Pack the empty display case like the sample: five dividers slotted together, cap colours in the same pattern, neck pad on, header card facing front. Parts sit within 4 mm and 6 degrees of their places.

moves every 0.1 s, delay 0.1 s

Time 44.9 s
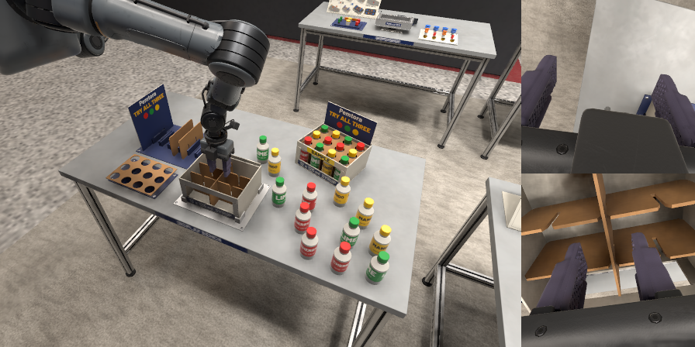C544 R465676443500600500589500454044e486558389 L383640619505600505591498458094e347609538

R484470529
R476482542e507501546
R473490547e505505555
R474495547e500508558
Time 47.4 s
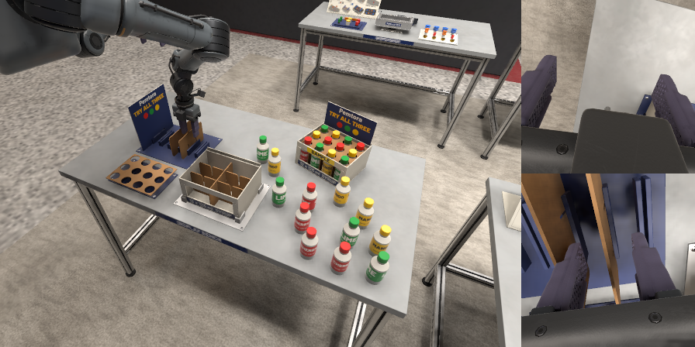C544 R432689509500600500589500454044e467578458 L383640619504600505591498458094e347608538

hold
hold
hold
R500500500500500500463
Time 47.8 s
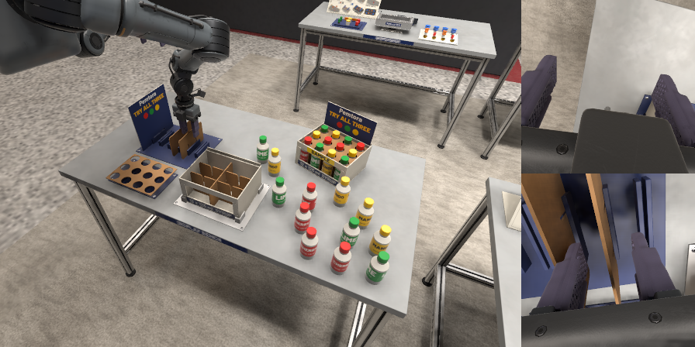C544 R432689509500600500589500454030e467578458 L383640619505600505591498458094e347608538

hold
R500499500
R500496500
R500487500
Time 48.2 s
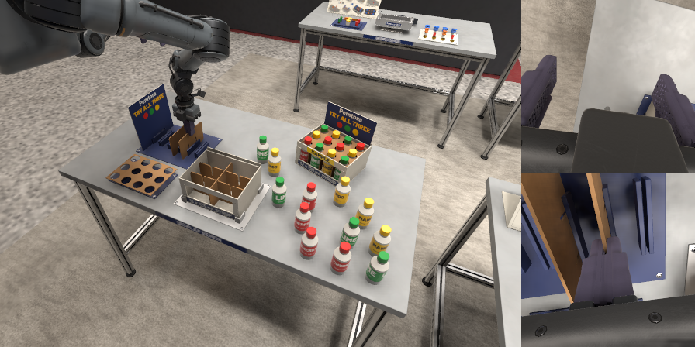C544 R432689509500600500589500454002e467578458 L383640619505600505591498458094e347608538

R500477499
R502465496e514479497
R504456491e518473494
R507454483
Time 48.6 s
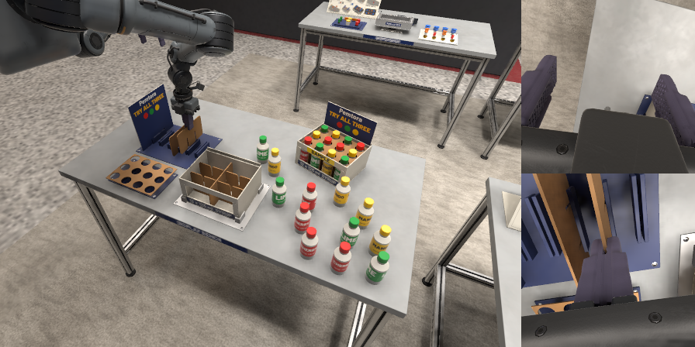C544 R432676507500600501589500454002e473569456 L383640619505600505591498458094e347608538

R510457476
R513465467
R516473460
R518483455
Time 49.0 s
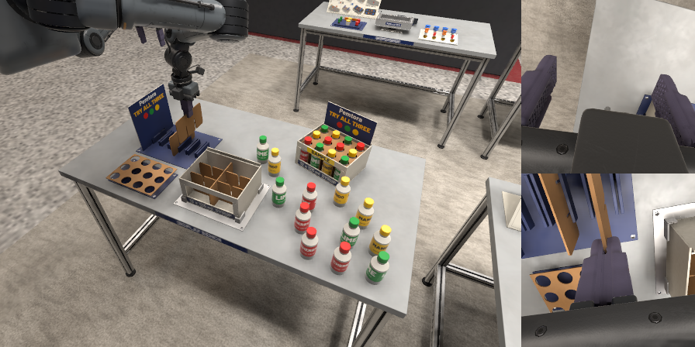C544 R436659495500600501589500454002e483560443 L383640619505600505591498458094e347608538

R520490453
R520496452
R520500451
R520502451e509491447
